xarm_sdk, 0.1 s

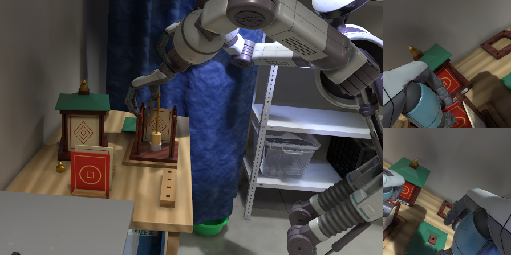R 730 44 1131, 0 0 -100, 95 32 0, 55, tips 21 20 153, 30 96 155, 6 96 155. L 759 276 963, 5 4 -100, -94 -34 -6, 13, tips 21 -41 153, 30 -75 155, 6 -75 154. Base. Camera 232 1475 1410, 25 -90 -35, -95 -30 10
right.set_servo_cartesian([730.5, 43.8, 1130.7, -179.7, 0.0, 108.8])
right.set_gripper_position(392)
right.move_thumb(21.3, 20.4, 153.4)
right.move_index(30.3, 95.7, 155.1)
right.move_middle(5.6, 95.5, 154.6)
left.set_servo_cartesian([758.9, 275.7, 963.1, -176.6, 1.1, -69.9])
left.set_gripper_position(96)
left.move_thumb(21.2, -40.9, 152.9)
left.move_index(29.6, -74.7, 154.5)
left.move_middle(6.1, -74.8, 154.3)
base.move(0.0, 0.0, 0.0)

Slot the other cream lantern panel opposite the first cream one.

right.set_gripper_position(394)
right.move_thumb(21.5, 20.6, 153.4)
left.set_servo_cartesian([758.9, 275.7, 970.6, -176.6, 1.1, -70.4])
left.set_gripper_position(98)
left.move_thumb(21.2, -41.2, 152.9)
left.move_index(29.5, -74.9, 154.5)
left.move_middle(6.1, -74.9, 154.2)
base.move(0.1, 0.0, 0.0)
